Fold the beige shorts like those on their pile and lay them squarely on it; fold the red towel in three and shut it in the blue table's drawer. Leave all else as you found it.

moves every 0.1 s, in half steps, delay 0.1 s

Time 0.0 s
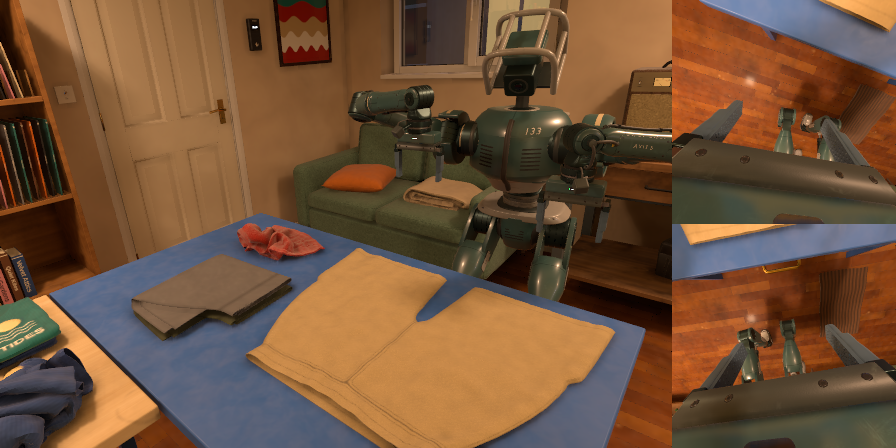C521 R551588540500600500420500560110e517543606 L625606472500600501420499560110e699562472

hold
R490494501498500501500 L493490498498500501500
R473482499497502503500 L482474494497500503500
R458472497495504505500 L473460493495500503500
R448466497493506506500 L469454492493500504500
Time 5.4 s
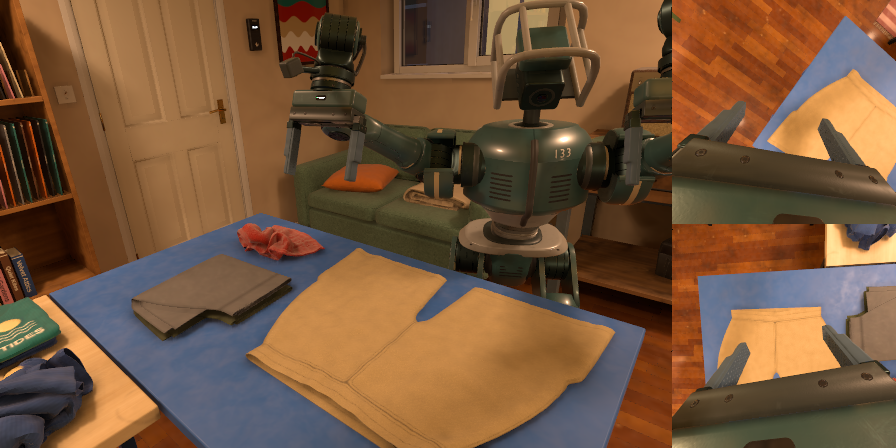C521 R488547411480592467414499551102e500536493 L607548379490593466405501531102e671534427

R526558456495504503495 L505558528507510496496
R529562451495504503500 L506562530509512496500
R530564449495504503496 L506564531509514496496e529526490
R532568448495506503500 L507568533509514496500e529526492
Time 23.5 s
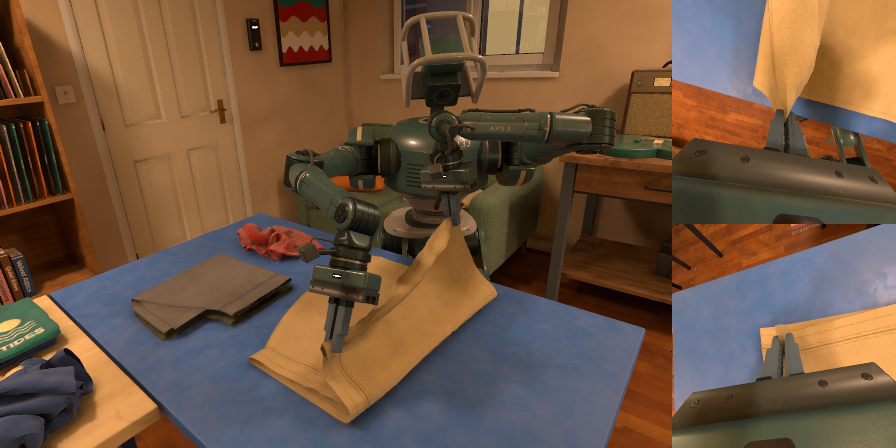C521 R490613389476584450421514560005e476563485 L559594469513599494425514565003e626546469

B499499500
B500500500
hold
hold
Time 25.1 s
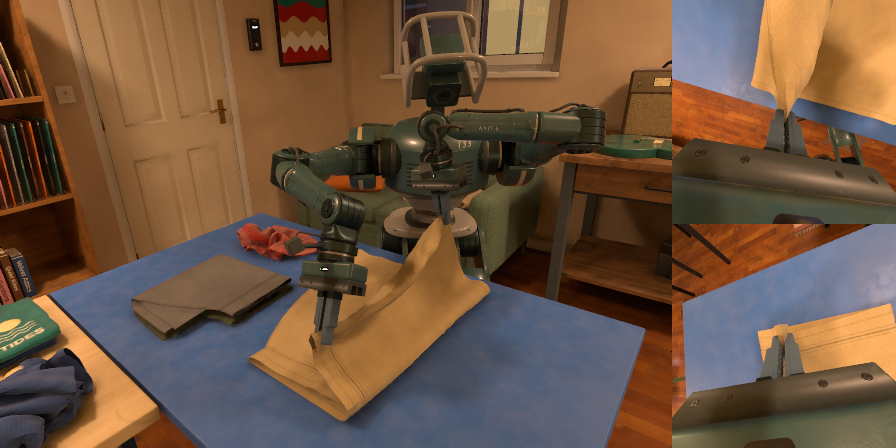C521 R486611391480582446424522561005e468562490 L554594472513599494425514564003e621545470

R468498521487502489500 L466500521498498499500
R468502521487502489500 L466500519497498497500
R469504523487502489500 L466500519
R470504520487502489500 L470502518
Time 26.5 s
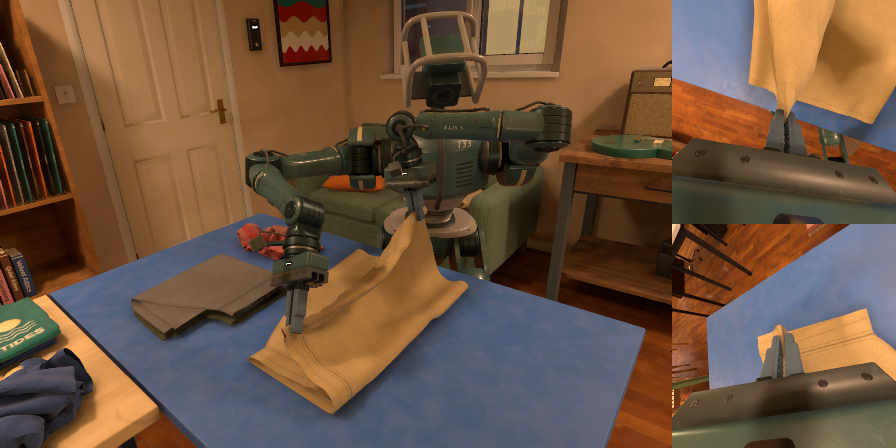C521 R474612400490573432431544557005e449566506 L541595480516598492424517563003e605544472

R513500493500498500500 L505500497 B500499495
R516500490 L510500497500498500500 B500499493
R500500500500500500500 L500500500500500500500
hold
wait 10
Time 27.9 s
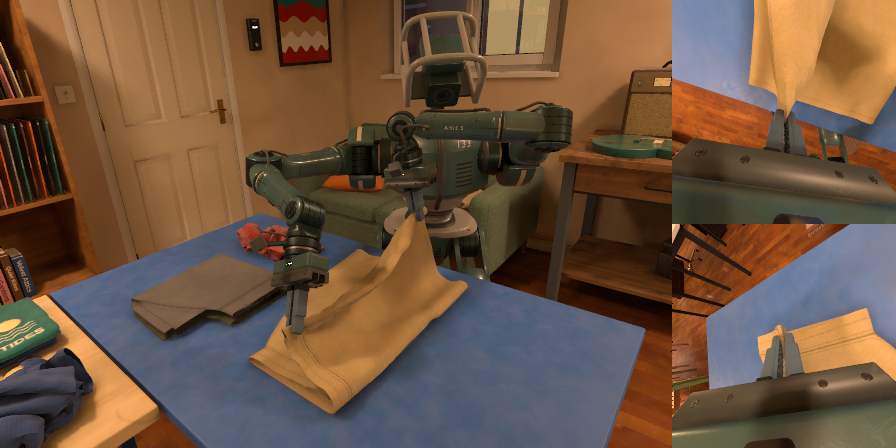C521 R474612400490573432431544557005e449566506 L541595480516598493424517563003e606544472

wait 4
R501500498500498500500 L498500501500498500500 B501502497
R505500495 L496500501500496500500 B501506493
R508500492500496500500 L497500503500496500500 B502509489
R512498491500494500500 L497500503500494500500 B503511486
R512500489500494500500 L493500504500494500500 B503512485
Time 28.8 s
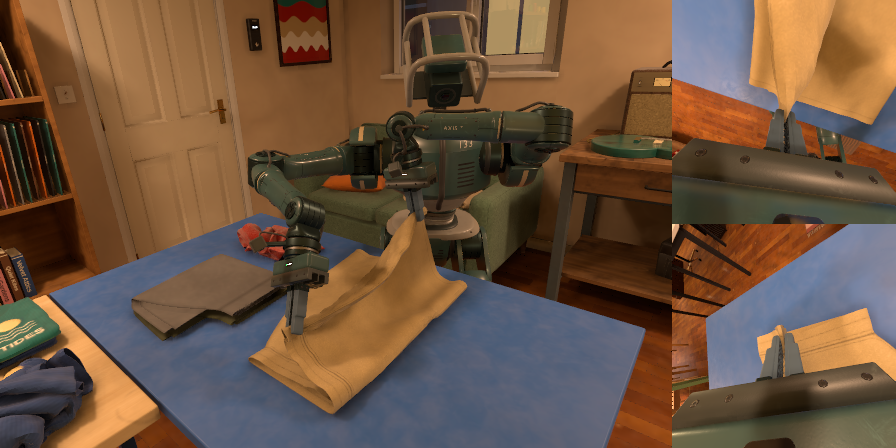C521 R474612400490573432431544558005e451566507 L541595480516598493424517563003e605544471

R510502489500494500500 L493500504500494500500 B503512485
R508498492 B503510487
R507498494500496500500 L496500501500496500500 B502507490
B501504495
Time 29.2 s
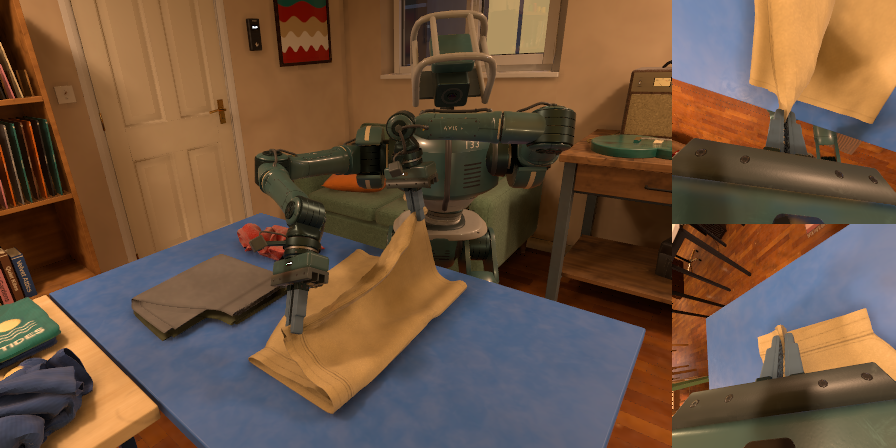C521 R474612400489573432431544558005e455567508 L541595480516598493424517563003e605544467

R503500497 L500500500
R507500494500498500500 L504500499 B500500498
R512500491 L507500496500498500500 B500499495
R518500489500498500500 L509498496500496500500 B500499492
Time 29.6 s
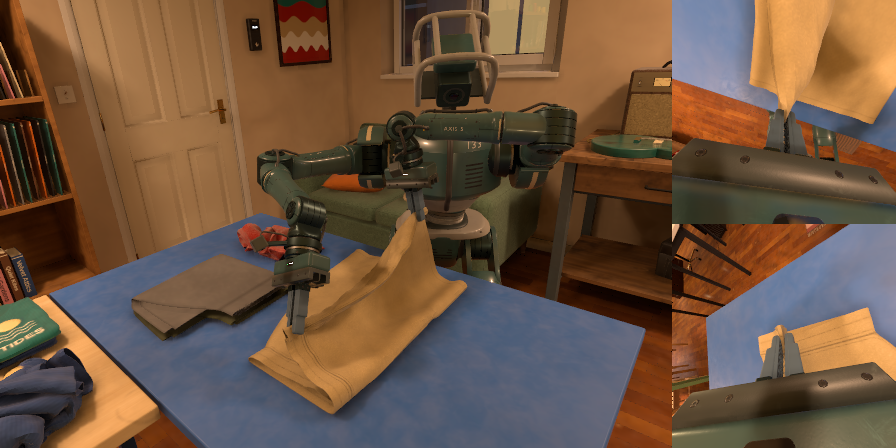C521 R474612400490573432431544557005e456567508 L541595480516598493424517563003e605544467

R525500485498496501500 L513500495500494500500 B499499490
R530500482498494501500 L517500494500494500500 B499499488
R536498478500494500500 L521500492499494498500 B500498486
R541500477500494500500 L522500490499494498500 B500498483
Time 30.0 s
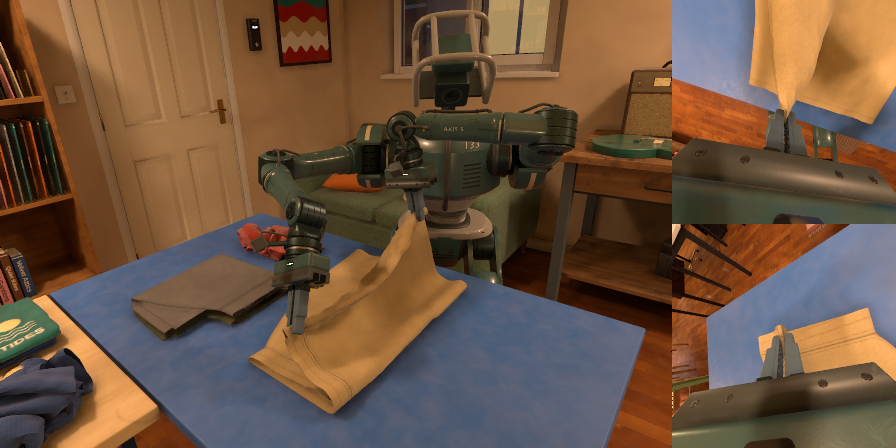C521 R474612400490573432431544557005e457567509 L541595480516599493424517563003e605544465

R545500474500492500500 L522500490500492500500 B500498481
R547498473500492500500 L525498491500492500500 B500498480
R552498470500492500500 L529498490500492500500 B500498479
R553502467500490500500 L530500488500490500500 B499498478
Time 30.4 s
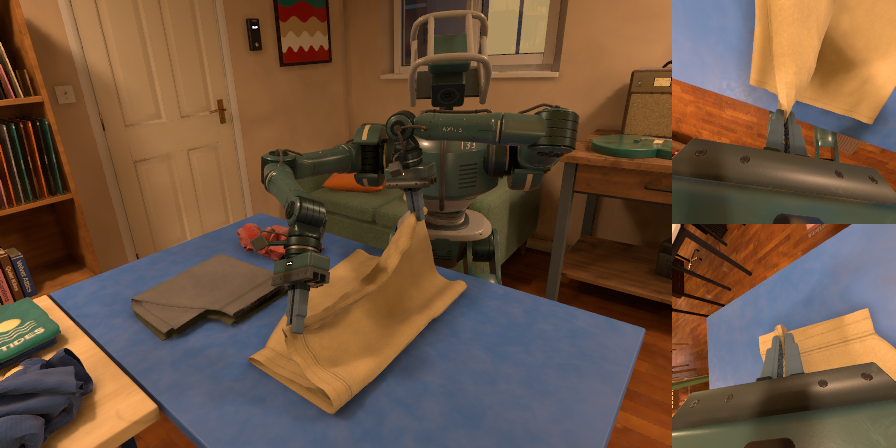C521 R474612400490573432431544557005e458567509 L541595480516598493424517563003e603544462

R555500467500490500500 L530500488500490500500 B499498478
R555498467500492500500 L528500489499490498500 B500498477
R557500466500490500500 L530500488499490498500 B500497477
R555500467498490501500 L530500488500490500500 B500497477
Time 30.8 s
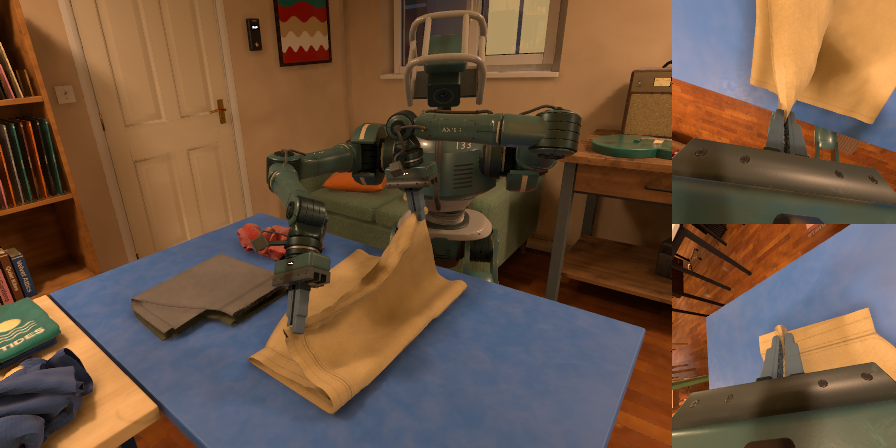C521 R475612400490573432431543558005e462568509 L541595480516598493424517563003e602544458

R554498469498492501500 L529500490500492500500 B500498477
R554498469500492500500 L528500489500492500500 B500498478
R550500470500492500500 L528500489500490500500e530492496 B499498480
R547500473499492498500 L524498490500492500500e528492497 B499498481
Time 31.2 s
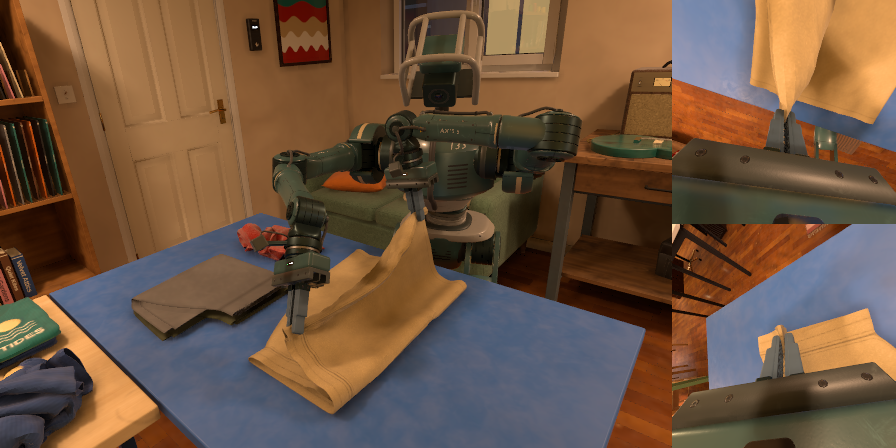C521 R474612400489573432431543558005e465568510 L541595480516598493424517563003e601545455

R543498474498492501500 L523498492498494501500 B500498482
R538500478500494500500 L520500491500494500500 B500498484
R532502481500494500500 L516500492500494500500 B500498486
R527500485 L515498494500494500500 B500499488
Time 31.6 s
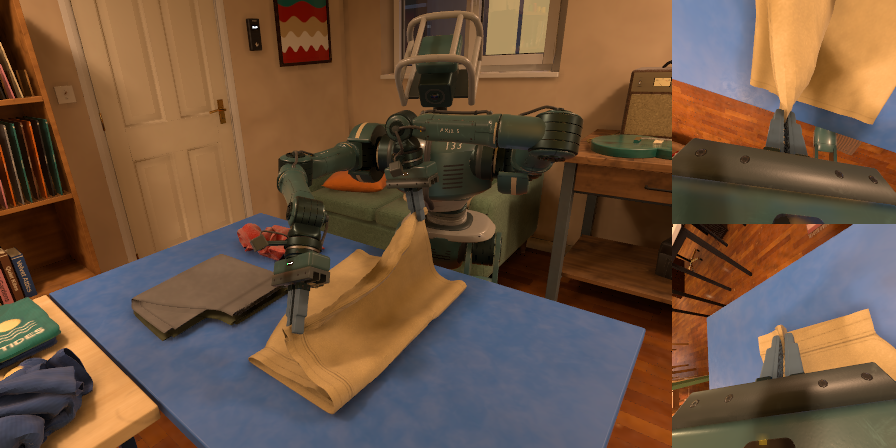C521 R474612400490573432431544557005e469569511 L541595480516598493424517563003e600544453

R521498486500496500500 L512500497 B500499491
R516498490 L510500497499498498500 B500500494
R509498494 L506500498499498498500 B500500496
R503500497 L501500498500498500500
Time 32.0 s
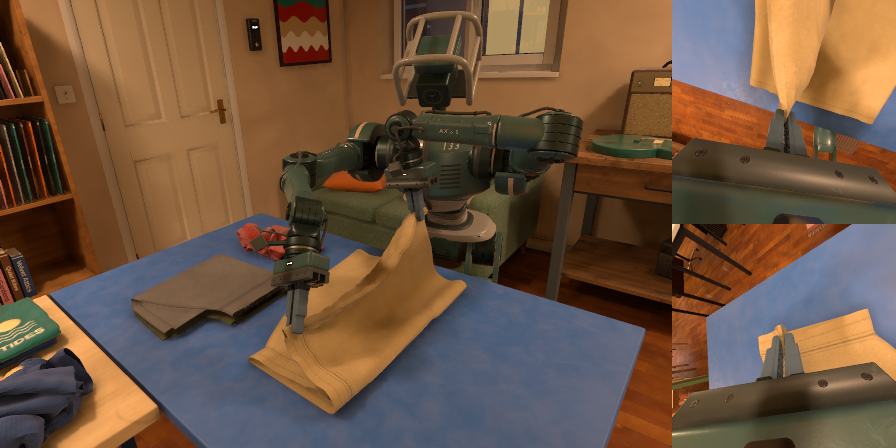C521 R474612400490573432431544557005e471570512 L541595480516598493424517563003e599544451

R502500499
hold
hold
hold
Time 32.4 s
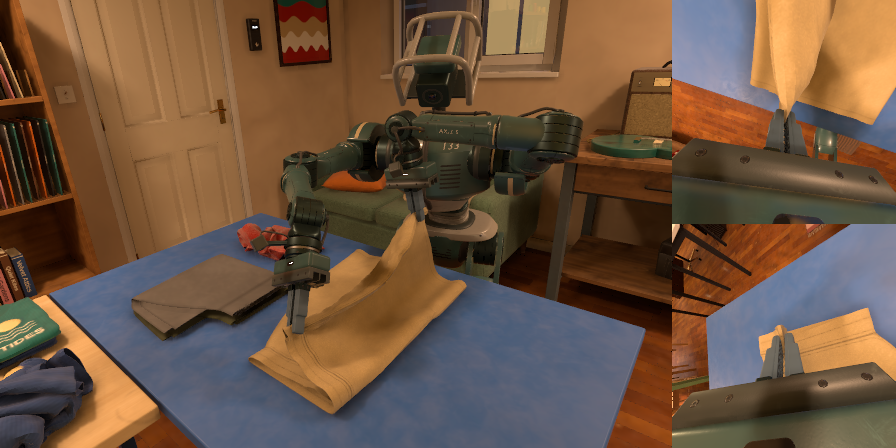C521 R474612400490573432431544558005e471570512 L541595480516598493424517563003e599544451

R500500500
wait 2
R497502503499500498500 L488502509
R493504506497500497500 L476506519499498498500
R490506509497500495500 L469508525
R488508509497500495500 L468510527498498499500
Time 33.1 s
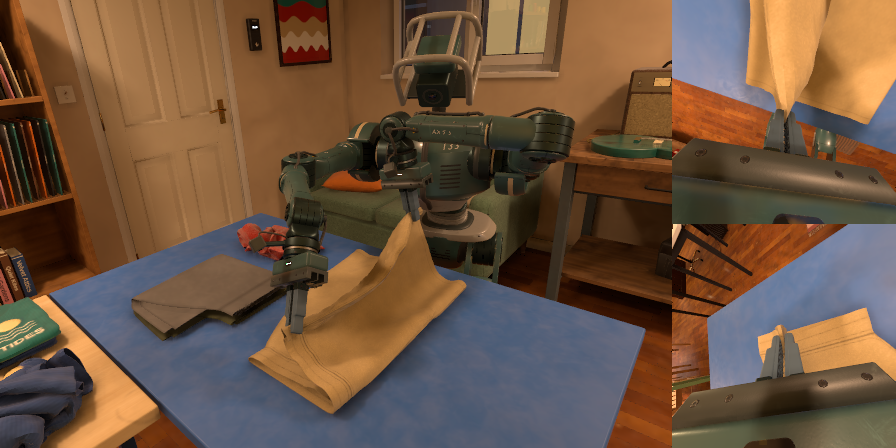C521 R474613401491572432431545557005e470570513 L538595482517598493424518562003e596544452

R490510509495500495500 L466514528497498497500
R488510511495500495500 L463516531
R488512511495498495500 L461518531499498498500
R488512509495500495500 L463522531498498499500
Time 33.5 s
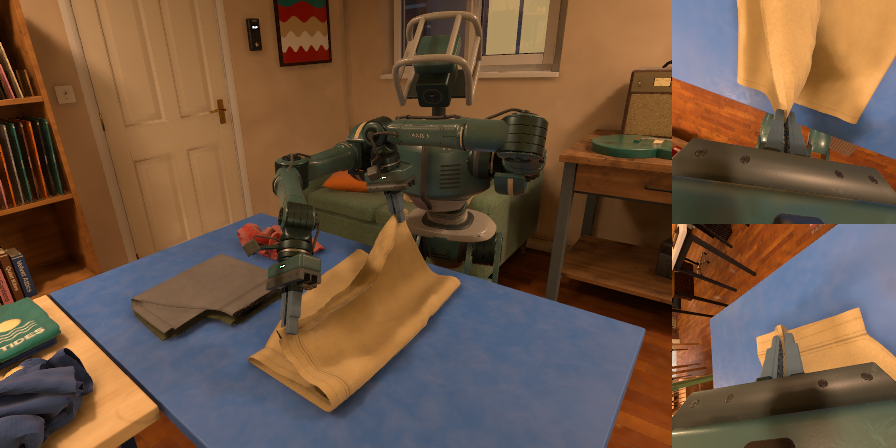C521 R471615403494570429433550555005e466572516 L530599489519598492424520561003e585544456

R488514509494500493500 L463526531497498497500
R488514509496500493500 L463526531497498497500
R488514509496500493500 L466528528
R492516508495498495500 L468530527498498499500
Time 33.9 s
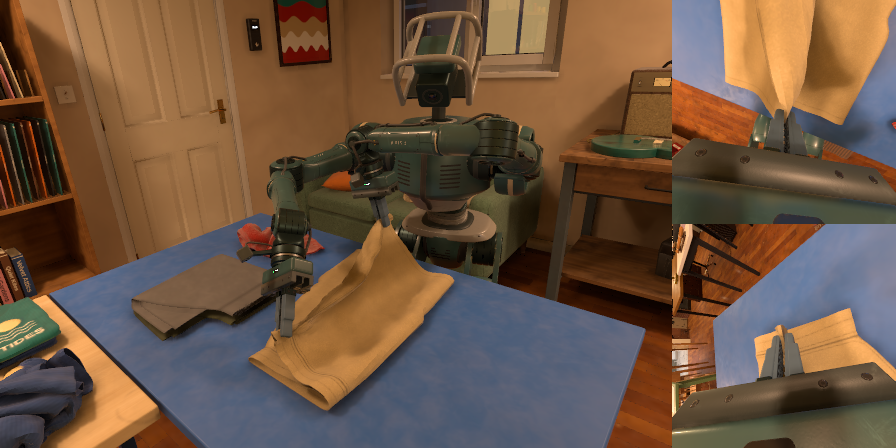C521 R468618405497568426436555553005e461574519 L521604495522597490423523560003e574547461

R490516509495500495500 L470532527497498497500
R490518509497500495500 L471536524497498497500e461514527
R491518506497500495500 L475538521497498497500e465514526
R493518506495500495500 L476542521e465518526
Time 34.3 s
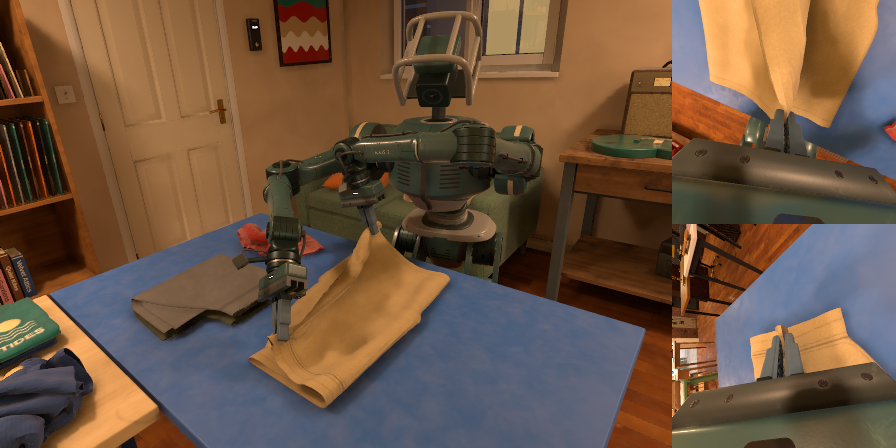C521 R466622407500565424438559551005e458577523 L515612501524596489423526558003e565550466

R493516506495500495500 L478542520498500499500
R491516506497500495500 L480542518497500497500
R495516505497500495500 L483542515
R497518503497500497500 L485540512498498499500
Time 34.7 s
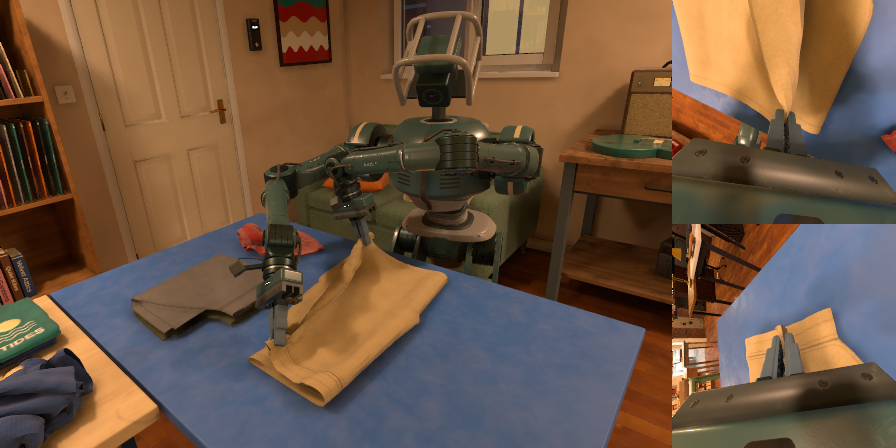C521 R465625408502563422440563549005e456580525 L510621505527595487424529557003e558554472

R497514503497500497500 L488536509
R495512503497500497500 L490530511499500498500
L495518505
L499506502
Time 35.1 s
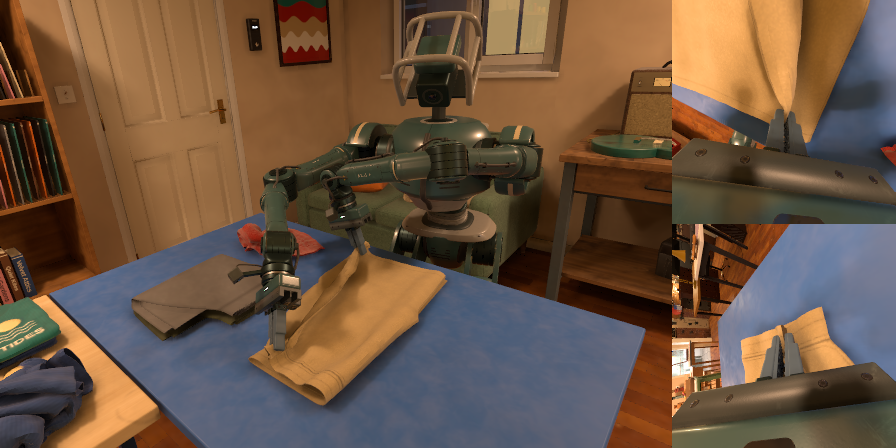C521 R464628409504561421442566548005e456583526 L508629507528595486424531557003e554559475

hold
hold
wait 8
R497496503500500500511 L497500503503500503513
R493494504500500500525 L493500506504500507527
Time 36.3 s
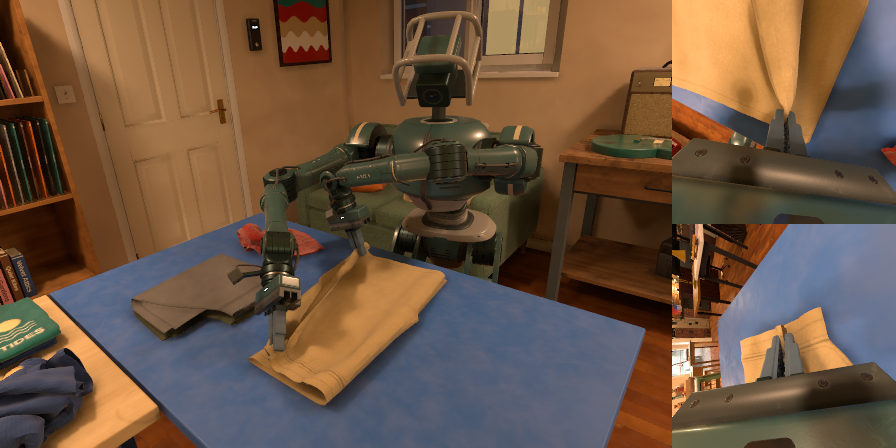C521 R464628409504561421442566548005e456583526 L508629507528595486424531557003e554560475

R489494507503500503500 L490500509506500509500
R486498510505500505524 L486500510509500510526
R483500513506500509500 L483500513509500512500
R477500516509500510500 L479502516510500514500
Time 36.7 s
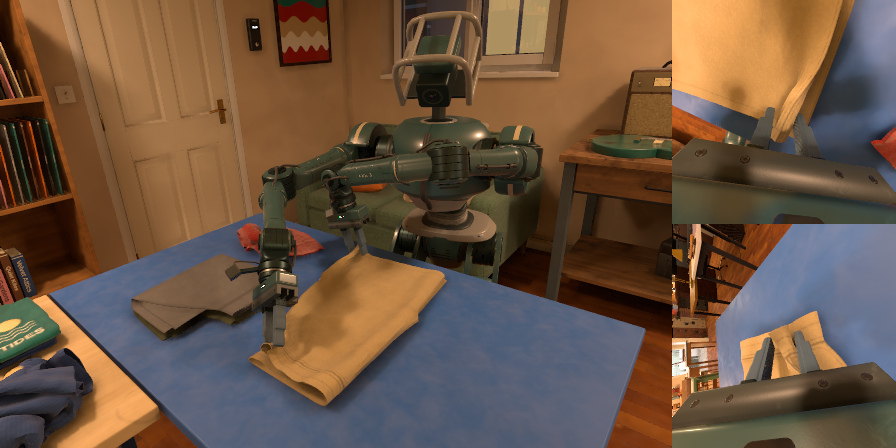C521 R462627411502563422440564549034e455582527 L506629509522597490422523558032e555560474

R476498519509500512500 L477502516510500514500
R476500519512500513500 L476500519512500515500
R476498519512500513500 L474496519512500515500e505500495
R474492519512500513500 L474490519510500516500
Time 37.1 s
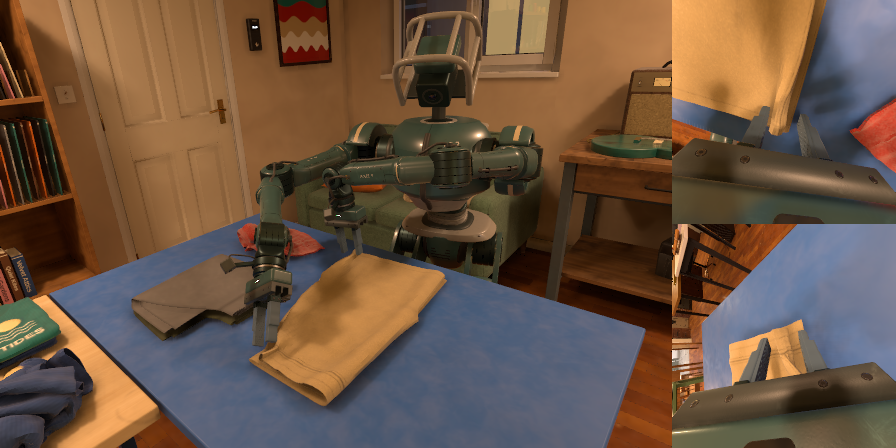C521 R458627414497567426436556553040e453579529 L502629512513599497420512559040e556562472

R476482519512500515500 L476482519510500514500
R477472516512500515500 L479474516509500510500
R485456512512500513500 L484458510506500507500
R491440506512500513500 L491440506503500505500
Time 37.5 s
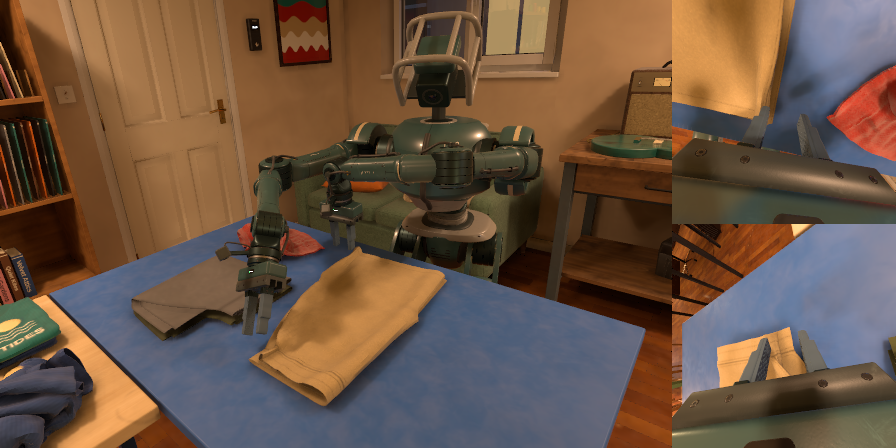C521 R452624418489573433430542557040e453575529 L496625516501600506420498560040e557561472

R504428499512500515500 L502428499
R512426497515500517500 L512426491
R509440510519498509500 L523440469498502501500
R501458529521496501500 L530456451496504501500e538470471
